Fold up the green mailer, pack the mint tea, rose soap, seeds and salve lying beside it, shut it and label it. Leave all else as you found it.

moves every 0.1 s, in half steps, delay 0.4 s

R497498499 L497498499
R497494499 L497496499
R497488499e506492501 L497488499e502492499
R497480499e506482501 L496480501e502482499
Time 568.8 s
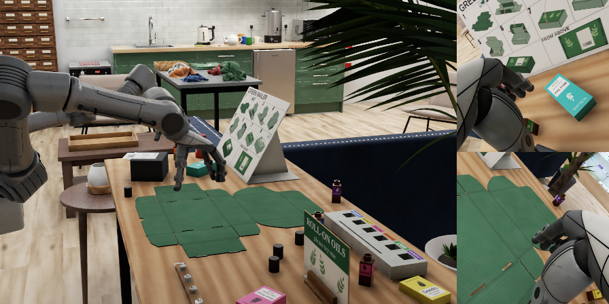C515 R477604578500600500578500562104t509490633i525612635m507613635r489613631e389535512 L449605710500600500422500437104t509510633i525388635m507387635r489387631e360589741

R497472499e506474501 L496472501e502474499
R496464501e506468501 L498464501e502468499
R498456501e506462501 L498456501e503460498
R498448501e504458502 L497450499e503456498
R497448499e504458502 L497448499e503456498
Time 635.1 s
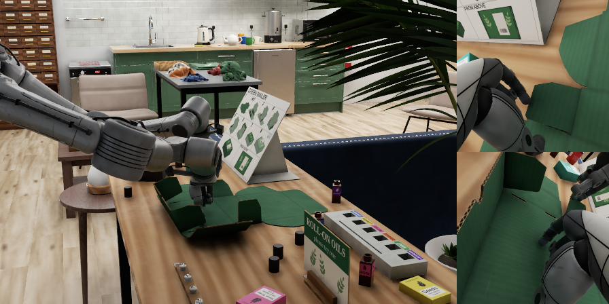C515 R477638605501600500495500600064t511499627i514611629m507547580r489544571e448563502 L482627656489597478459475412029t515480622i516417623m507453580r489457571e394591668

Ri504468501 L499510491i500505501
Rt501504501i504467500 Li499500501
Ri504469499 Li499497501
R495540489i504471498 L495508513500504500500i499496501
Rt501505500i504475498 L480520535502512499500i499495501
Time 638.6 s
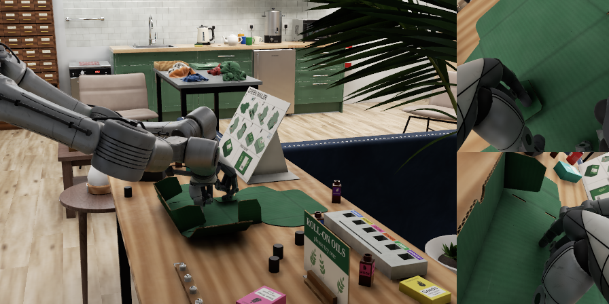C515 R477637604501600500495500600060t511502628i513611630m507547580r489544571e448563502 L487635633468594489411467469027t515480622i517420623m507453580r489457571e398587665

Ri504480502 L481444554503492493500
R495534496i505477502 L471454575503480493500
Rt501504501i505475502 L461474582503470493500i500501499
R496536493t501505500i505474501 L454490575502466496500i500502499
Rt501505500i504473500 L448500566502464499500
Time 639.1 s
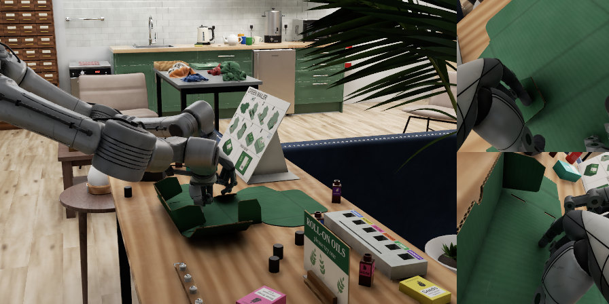C515 R477637605501600500495500600060t511500628i514608630m507547580r489544571e448564502 L484628639472595490411470465029t515480622i516417625m507453580r489457571e396586672

Ri504473500 L443506555502464499500
Ri503475500 L441510549501464502500
Ri503477499 L439512546499464503500e456522520
Ri503478499 L439512546501464502500
Ri502478499 L438512544501464502500
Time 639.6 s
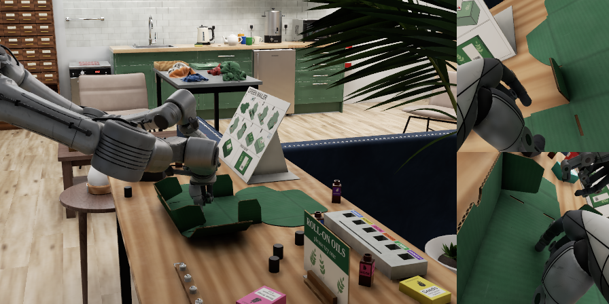C515 R477637606501600501495499600055t511500629i517595631m507547580r489544571e448564502 L471624658481597484425475439028t515480622i516418624m507453580r489457571e382593683

L441516542501464502500
Ri501483500 L446526538501468502500
L464538529501478502500
Rt501505501i502485500 L485548513499490503500
Ri502486500 L497540502
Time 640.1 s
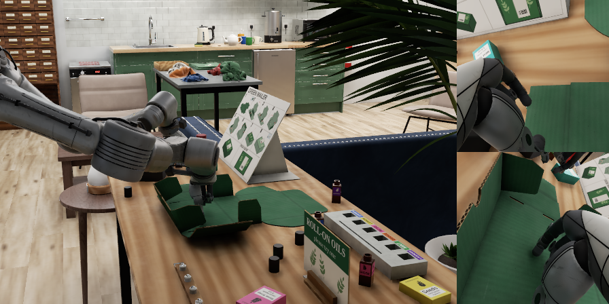C515 R477637606501600502495498600051t511500629i517588631m507547580r489544571e448564502 L455628670488597478450475417028t515480622i516419624m507453580r489457571e368600687

Rt501505500i502487500 L499520498
Ri501487500
Ri501488500 L502500499
hold
Ri501489500
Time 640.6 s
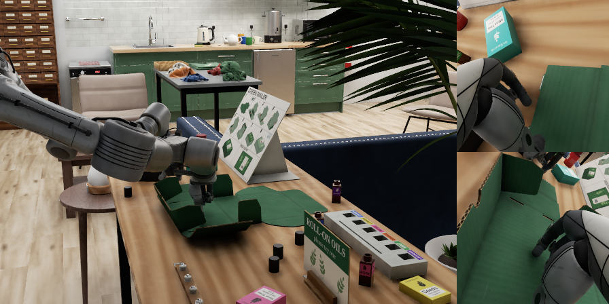C515 R477637606501600502495498600049t511501629i517588632m507547580r489544571e448564502 L450637674489596476458474413028t515480622i516419624m507453580r489457571e362604686

hold
Ri501490500 L507506500
Ri501491500 L513510498500502500500
Ri500491500 L512506492
Ri500492500 L507502486
L507500481e511498495
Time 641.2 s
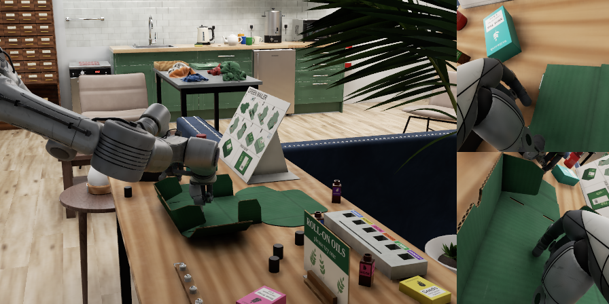C515 R476637606501600502494498600049t511502629i517588632m507547580r489544571e448564502 L450637674489597476458474413028t515480622i516419624m507453580r489457571e363604686

Ri500492500 L508500480i500499500
Ri500493501 L508502483500502500500
Li501504500
Ri501494501 Li501506500
Ri501495501 Li501507500
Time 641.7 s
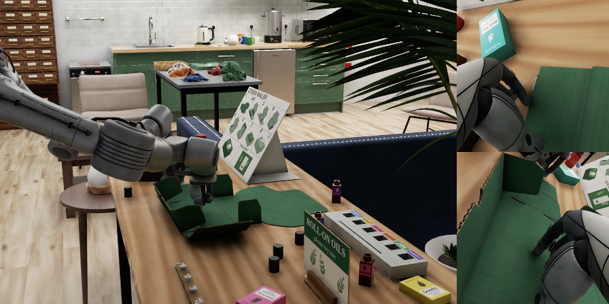C515 R476637606501600502494498600049t511502629i516588631m507547580r489544571e448564502 L452637671489597477458475413029t515480622i516415624m507453580r489457571e365603685

Li501508499
Ri501496501 L507496488i501509499
L507488486
Ri501497502 L508478483i502511498
L510470479i502512498
Ri500498502 L513466472i502514497
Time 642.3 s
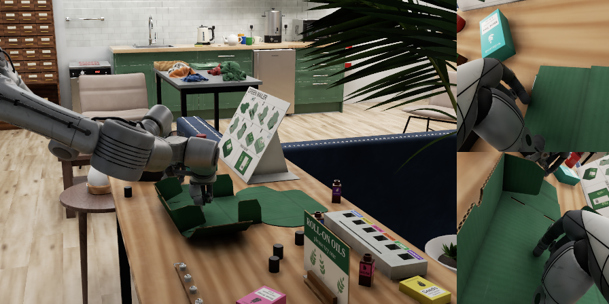C515 R477637606501600502494498600049t511502629i516588631m507547580r489544571e448564502 L452637671489597478459475412030t515480622i516414624m507453580r489457571e365603685

Ri500499502 L514466467i503515497
Rt501504500 L515468461i503517497
Ri501500501 L516472460i503518497
L510488469i503517497
Ri501500501
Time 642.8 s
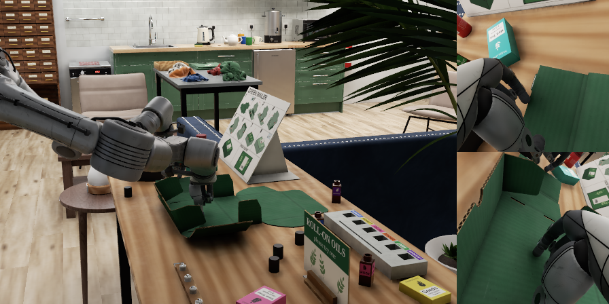C515 R477637606501600502494498600049t511502629i516588632m507547580r489544571e448564502 L453628668489597478459476412031t515480622i515412624m507453580r489457571e369602684

Ri500500502 L499510491i501508500
Li500501501
L499500506498504501500i499498501
L492506532498516501500i499496501
L484510559500530500500i499495501
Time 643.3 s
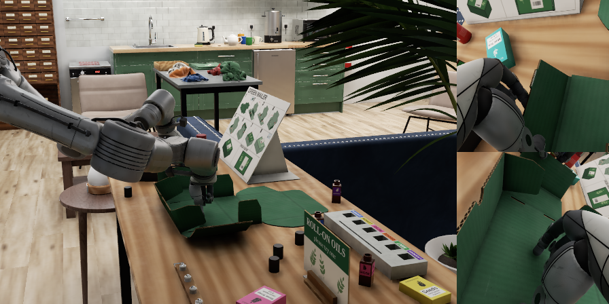C515 R477637605501600502494498600048t512504629i517591632m507547580r489544571e448564502 L455624663489597478458475413022t515480622i518430621m507453580r489457571e373601681

Ri500500501 L487512559502536499500i499495501
L492512546502536496500i499495501
L497516531503534493500i499496500
L498524526503534491500i500497500e459490535
L501530519501534490500i500498500e456492532
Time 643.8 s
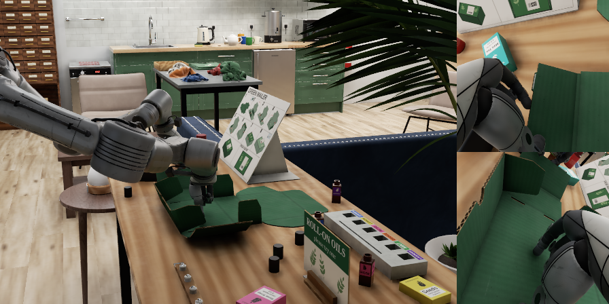C515 R477637605501600502494498600048t511504629i516590632m507547580r489544571e448564501 L452626672484597480442475423025t515480622i517424623m507453580r489457571e366599690

Rt501503500i500501501 L500536514497534488500
L499540510494534484500
L502538506492532484500
L504524492484528484500
L509508477478526486500
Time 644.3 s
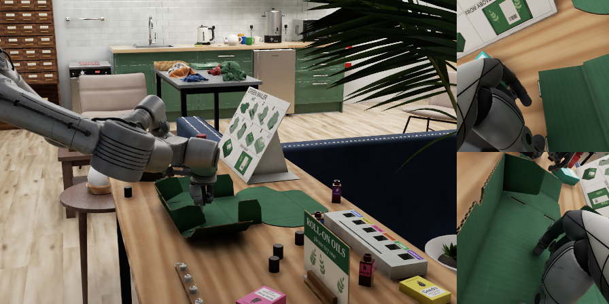C515 R477637605501600502494498600048t511504629i516590632m507547580r489544571e448564502 L452633679487598487418481446028t515480622i517419623m507453580r489457571e355597699

L512500468478524488500
L516500463477522491500
Rt500503501i499501502 L517502457478522496500
L518502454481522496500i500501500
Ri499502502 L518500459487520499500
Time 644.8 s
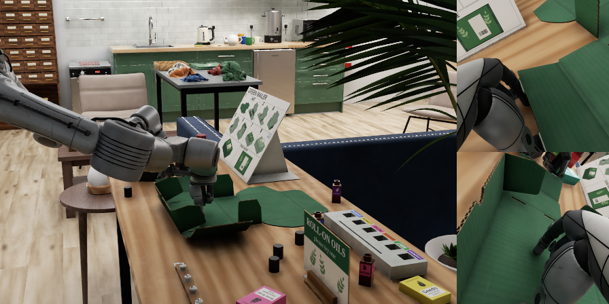C515 R477637605501600502494498600048t512504629i516591631m507547580r489544571e448564502 L454637675495597475404488473028t515480622i516418623m507453580r489457571e347597702

L516498463493518500500
L514488467500512500500
Ri500503501 L512476471503508501500
R496538493 L510468469507508503500
L513464465513510505500
